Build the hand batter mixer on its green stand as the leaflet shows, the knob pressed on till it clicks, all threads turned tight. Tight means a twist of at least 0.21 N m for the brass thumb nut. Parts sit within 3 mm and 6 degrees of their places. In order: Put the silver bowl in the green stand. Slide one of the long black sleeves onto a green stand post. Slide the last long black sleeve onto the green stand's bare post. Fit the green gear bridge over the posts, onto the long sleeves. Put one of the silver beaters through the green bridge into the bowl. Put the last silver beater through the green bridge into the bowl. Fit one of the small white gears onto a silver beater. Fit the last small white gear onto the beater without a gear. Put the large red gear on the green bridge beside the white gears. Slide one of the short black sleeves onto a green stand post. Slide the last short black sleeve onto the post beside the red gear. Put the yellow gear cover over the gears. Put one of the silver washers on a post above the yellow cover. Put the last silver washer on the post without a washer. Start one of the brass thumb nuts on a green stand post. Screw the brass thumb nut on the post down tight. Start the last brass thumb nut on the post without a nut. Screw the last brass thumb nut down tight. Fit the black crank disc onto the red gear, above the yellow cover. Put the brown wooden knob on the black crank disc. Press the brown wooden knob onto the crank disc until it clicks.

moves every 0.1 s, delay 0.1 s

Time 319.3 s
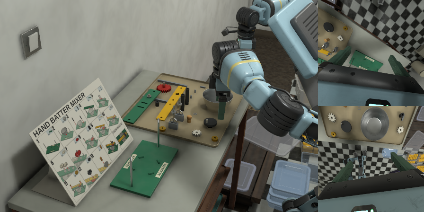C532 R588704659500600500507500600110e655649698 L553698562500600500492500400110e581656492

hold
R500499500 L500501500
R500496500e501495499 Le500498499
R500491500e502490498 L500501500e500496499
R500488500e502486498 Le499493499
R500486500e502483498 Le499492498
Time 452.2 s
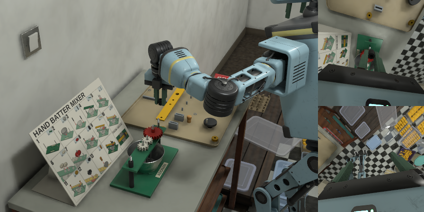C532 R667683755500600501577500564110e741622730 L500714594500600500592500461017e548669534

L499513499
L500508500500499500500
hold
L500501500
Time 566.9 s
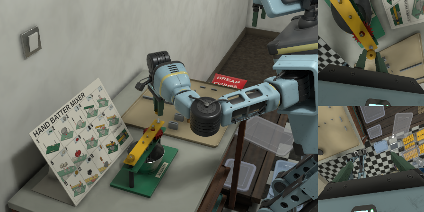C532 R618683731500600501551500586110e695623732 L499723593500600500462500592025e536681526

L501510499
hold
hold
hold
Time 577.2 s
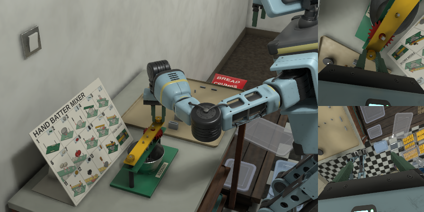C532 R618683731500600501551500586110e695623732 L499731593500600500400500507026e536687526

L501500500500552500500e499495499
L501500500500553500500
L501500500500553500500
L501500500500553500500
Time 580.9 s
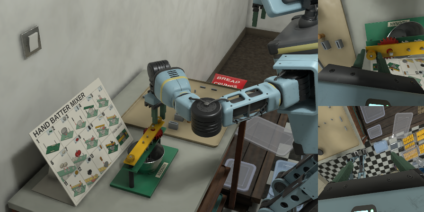C532 R618683731500600501551500586110e695622732 L500731593500600500435500424034e536681524

L500500500500461500500
L500500500500451500500
L500500500500448500500
L500500500500448500500
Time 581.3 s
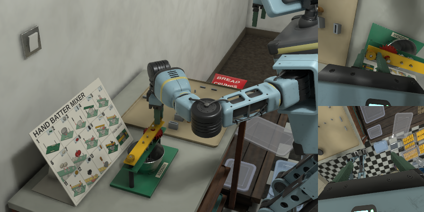C532 R618683731500600501551500586110e695622732 L500731593500600500482500402034e536682525

L500500500500447500500e499498501
L500500500500447500500
L500500500500447500500
L500500500500447500500
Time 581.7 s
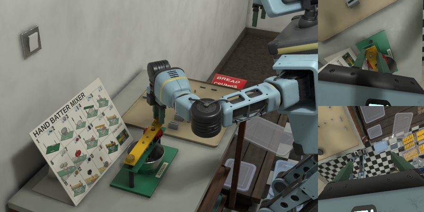C532 R618683731500600501551500586110e695623732 L500731593500600500548500412034e536682525

L500500500500447500500
L500500500500447500500
L500500501500448500500
L500500500500448500500
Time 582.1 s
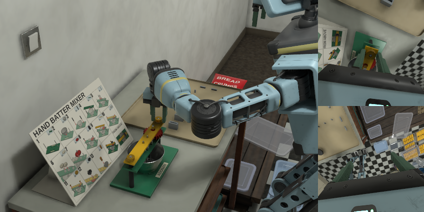C532 R618683731500600501551500586110e695623732 L500731593500600500598500482034e536683525

L500500500500447500500e500499499
L500500500500447500500
L500500500500447500500
L500500500500447500500
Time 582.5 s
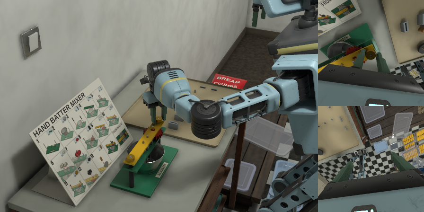C532 R618683731500600501551500586110e695623732 L500731593500600500582500557034e536684525

L500500500499448500500
L500500500499448500500
L500500500500447500500
L500500500500447500500
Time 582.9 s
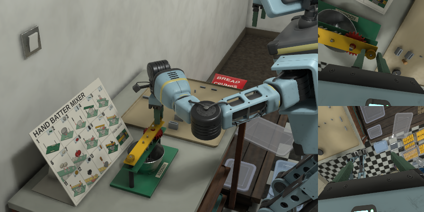C532 R618683731500600501551500586110e695623732 L500731593500600500519500598034e536685525

L500500500500447500500e500499500
L500500500500447500500
L500500500500447500500
L500501500499448500500
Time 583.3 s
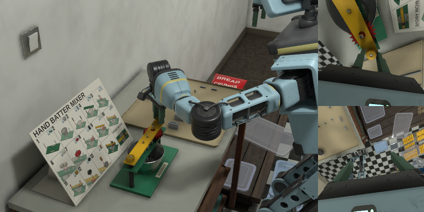C532 R618683731500600501551500586110e695623732 L499731593500600500452500588034e536685525

L500500500499448500500
L500500500500450500500
L500500500500460500500
L500500500500472500500
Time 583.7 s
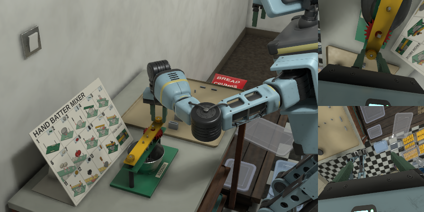C532 R618683731500600501551500586110e695623732 L500731593500600500402500520034e536687525

L500500500500486500500
L500501500
hold
hold
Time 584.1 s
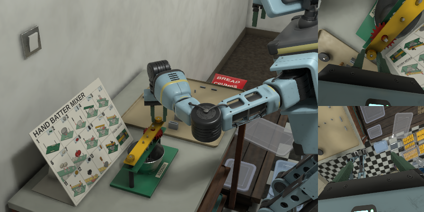C532 R618683731500600501551500586110e695623732 L500731593500600500400500494034e536687526

L500500500500500500489
hold
hold
hold
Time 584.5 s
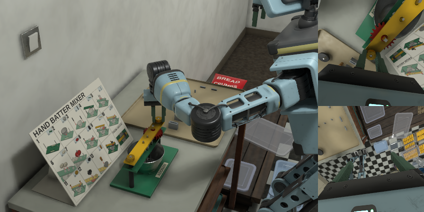C532 R618683731500600501551500586110e695623732 L499731593500600500400500494026e536687526

L501500500500504500500
L501500500500513500496
L501500500500525500500e500495498
L501500500500539500500
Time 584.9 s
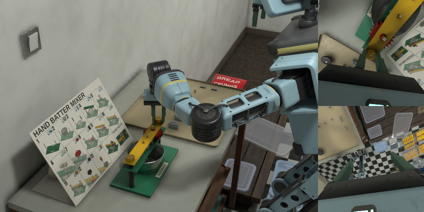C532 R618683731500600501551500586110e695623732 L499732593500600500400500507026e536687526

L501500500500549500500
L501500500500553500500
L501500500500554500500
L501500500500554500500
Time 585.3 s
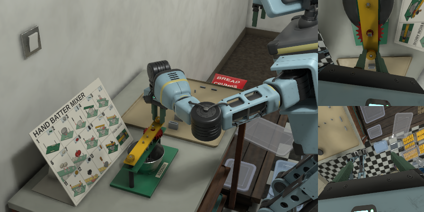C532 R618683731500600501551500586110e695623732 L499732593500600500429500570026e536686525

L501500500500554500500
L501500500500554500500
L501500500500554500500
L501500500500554500500e499494500
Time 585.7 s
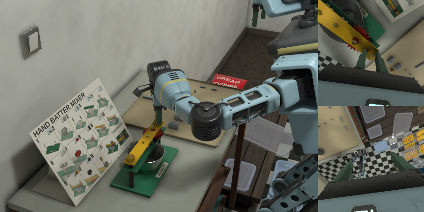C532 R618683731500600501551500586110e695623732 L499732593499600500499500600026e536685525

L501500500500554500500
L501500500500554500500
L501499500500553500500
L501499500500553500500
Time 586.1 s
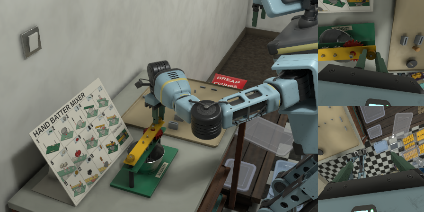C532 R618683731500600501551500586110e695623732 L499732593499600500563500577026e536684525

L501499501500554500500
L501499501500554500500
L501499501500553500500
L501499501500553500500
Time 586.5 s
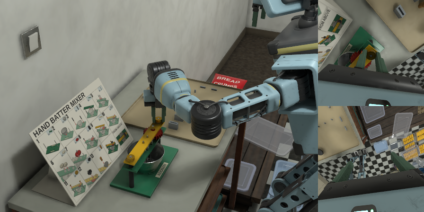C532 R618683731500600501551500586110e695623732 L499732592499600500599500510026e536684525

L501499501500554500500e499496500
L501499501500554500500
L501499500500554500500
L501499500500553500500
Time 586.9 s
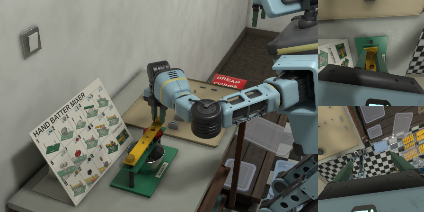C532 R618683731500600501551500586110e695623732 L499732592499600500571501429026e536683525

L502499500500553500500
L502499500500553500500
L502499500500553500500
L502499500500553499500e499495501
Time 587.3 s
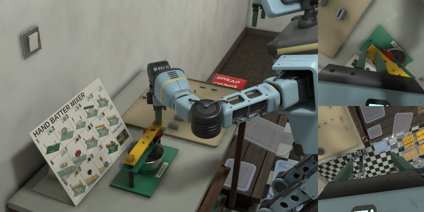C532 R617683731500600501551500586110e695623732 L499732593499600500500500400026e536683524

L502499500499550499500
L501499500499540500500
L501499500500528500500
L501499500500514500500
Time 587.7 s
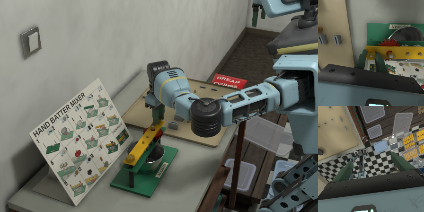C532 R618683731500600501551500586110e695623732 L499732593500600500439500421026e536681525

hold
hold
L501499500500500500510
L501499500500500500508
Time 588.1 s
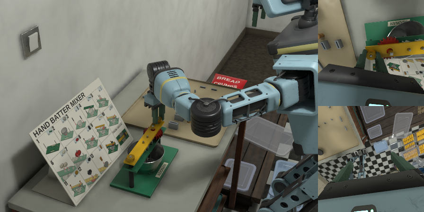C532 R618683731500600501551500586110e695623732 L499732593500600500433500425026e536681525

L501499500
hold
L500500500500497500500
L500500500500487500500
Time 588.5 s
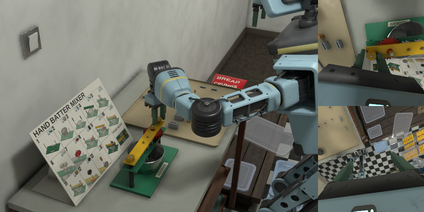C532 R618683731500600501551500586110e695623732 L500732593500600500434500425034e536681524

L500500500500474500500
L500500500500461500500
L500500500500452500500
L500500500500448500500
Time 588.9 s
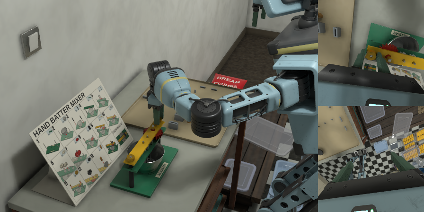C532 R618683731500600501551500586110e695623732 L500731593500600500464500407034e536682525

L500500500500447500500
L500500500500447500500e500499500
L500500500500448500500
L500500500500447500500
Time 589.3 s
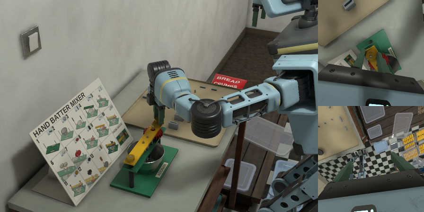C532 R618683731500600501551500586110e695623732 L500731593500600500548500413034e536682525

L500501500500447500500
L500500500500447500500
L500499500500447500500
L500500500500448500500
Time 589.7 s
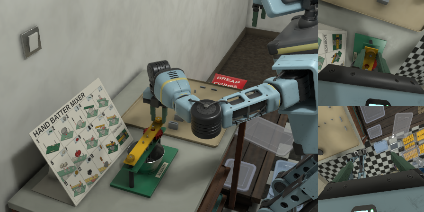C532 R618683731500600501551500586110e695623732 L500731593500600500596500473034e536683525

L500500500500448500500e500499500
L500500500500447500500
L500500500500447501500
L500501500500447500500
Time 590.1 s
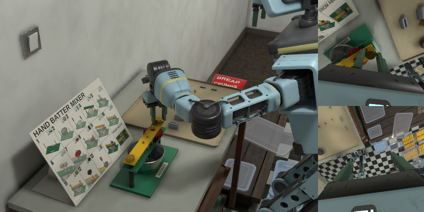C532 R618683731500600501551500586110e695622732 L500731593500600500592500539034e536683525

L500499500500447500500
L500500500500448500500
L500500500500448500500
L500500500500447500500e499499501
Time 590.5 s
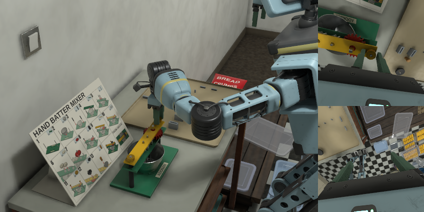C532 R618683731500600501551500586110e695622732 L500732593500600500528500596034e536685525

L500500500500447500500
L500500500500447500500
L500500500500447500500
L500500500500447500500
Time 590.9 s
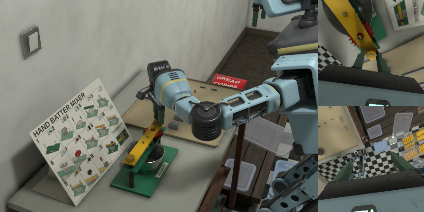C532 R618683731500600501551500586110e695623732 L500731593500600500451499587034e536685525

L500500500500448500500
L500500500500448500500
L500500500500450500500e500499500
L500500500500460500500
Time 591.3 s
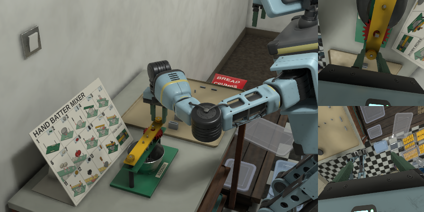C532 R618683731500600501551500586110e695623732 L500732593499600500404499529034e537687525

L500500500500472500500
L500502500500486499500
hold
hold
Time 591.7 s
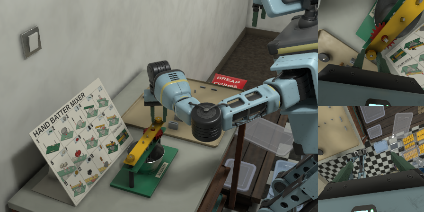C532 R618683731500600501551500586110e695623732 L499732593500600500400500494034e537686525

L500500500500500500489
hold
hold
hold
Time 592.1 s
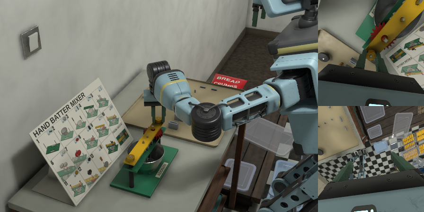C532 R618683731500600501551500586110e695623732 L499732593500600500400500494026e536686525

L501500500500501500500
L501500500500508500496
L501500500500519500500
L501500500500533500500
L501500500500545500500
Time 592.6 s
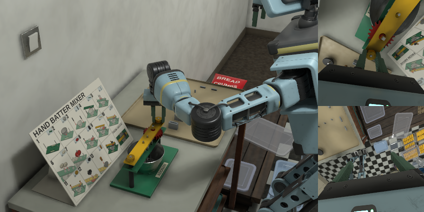C532 R618683731500600501551500586110e695623732 L499732593500600500401500513026e536686525

L501500500500551500500
L501500500500553500500
L501500500500554500500
L501500500500554500500e500495498
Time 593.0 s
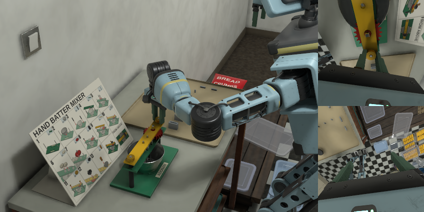C532 R618683731500600501551500586110e695623732 L499732593500600500436500577026e536686525

L501500500500554500500
L501500500500554500500
L501500500500553500500
L501500500500553500500
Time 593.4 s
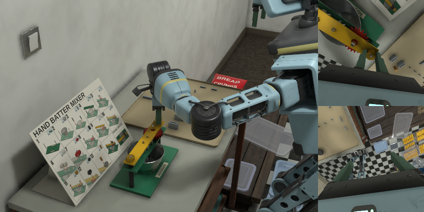C532 R618683731500600501551500586110e695623732 L499732593500600500500500600026e536685525

L501500500500554500500
L501499500500554500500
L501499500500553500500
L501499500500553500500e499495500
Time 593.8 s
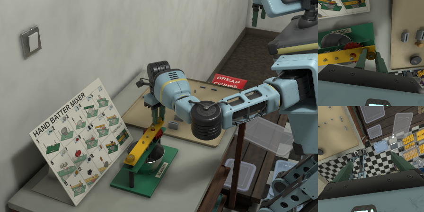C532 R618683731500600501551500586110e695623732 L499732593499600500577500563026e536684525

L501499500500553500500
L501499500500553500500
L501499500500553500500
L501499500500553500500
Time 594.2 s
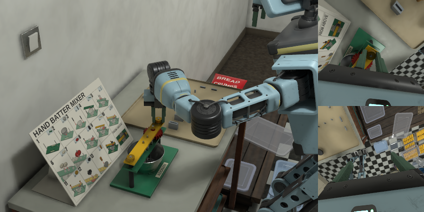C532 R618683731500600501551500586110e695623732 L499732593499600500600501490026e536683525

L501499500500553500500
L501499500500553500500
L501499500500553500500
L501499500500553500500e499496501
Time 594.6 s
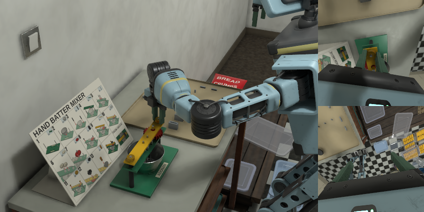C532 R618683731500600501551500586110e695623732 L499732593500600500563501423026e536683525

L501499500500553500500
L501499500500553500500
L501499500500553500500
L501499500500552500500
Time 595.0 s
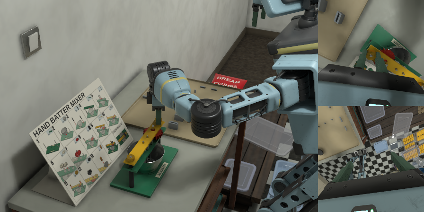C532 R618683731500600501551500586110e695623732 L499732593500600500500500400026e536682524

L501499500500545500500
L501499500500535500500
L501499500500521500500
hold
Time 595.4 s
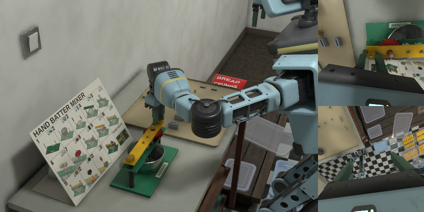C532 R618683731500600501551500586110e695623732 L499732593500600500436500423026e536682524

hold
L501499500500500500510
L501499500500500500508
hold
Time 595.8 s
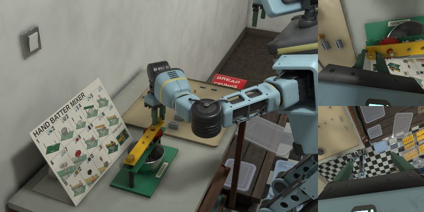C532 R618683731500600501551500586110e695623732 L499732593500600500433500426031e536682524

hold
hold
L500500500500492500500
L500500500500481500500e499497501
L500500500500467500500
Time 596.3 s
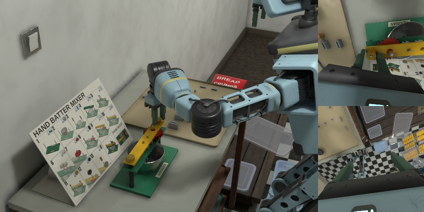C532 R618683731500600501551500586110e695623732 L500732593500600500436500423034e536682524

L500500500500455500500
L500500500500449500500
L500500500500448500500
L500500500500448500500
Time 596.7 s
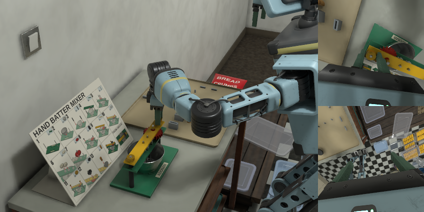C532 R618683731500600501551500586110e695623732 L500732593500600500492500400034e536682524

L500500500500447500500
L500500500500447500500e500500500
L500500500500447500500
L500499500500447500500
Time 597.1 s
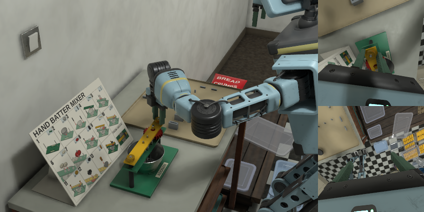C532 R618683731500600501551500586110e695623732 L500732593500600500565500424034e536683525

L500500500500447500500
L500500500500448500500
L500501500500448500500e500499500
L500500500500447500500
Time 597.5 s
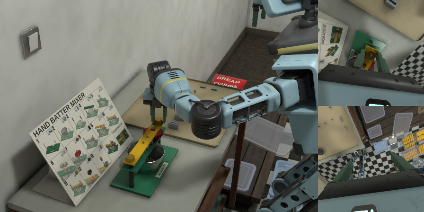C532 R618683731500600501551500586110e695623732 L499732593500600500598500482034e536684525

L500499500500447500500
L500501500500447500500
L500500500500447500500
L500500500500448500500
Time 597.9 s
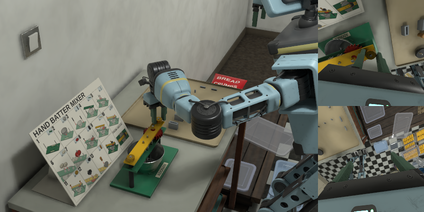C532 R618683731500600501551500586110e695622732 L500732593500600500576500565034e536684525

L500500500500448500500
L500500500500447500500
L500500500500447500500e499499501
L501500500500447500500
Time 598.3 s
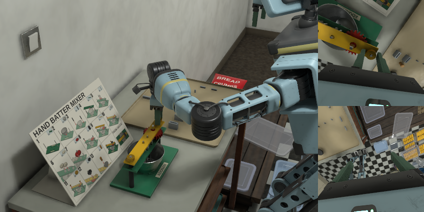C532 R618683731500600501551500586110e695622732 L499732592500600500509500600034e536685525

L500500500500447500500
L500500500500447500500
L500500500499447500500
L500500500500447500500
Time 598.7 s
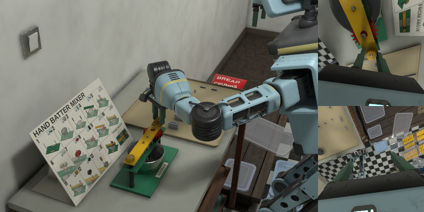C532 R618683731500600501551500586110e695623732 L500732593500600500435499576034e537686525

L500500501500448500500
L500500500500455500500e500499500
L500500500500466500500
L500500499500480500500
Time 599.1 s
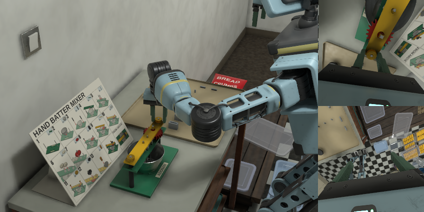C532 R618683731500600501551500586110e695623732 L500732593500600500401500513034e536686525

L500501500500492500500
hold
hold
L500500500500500500480
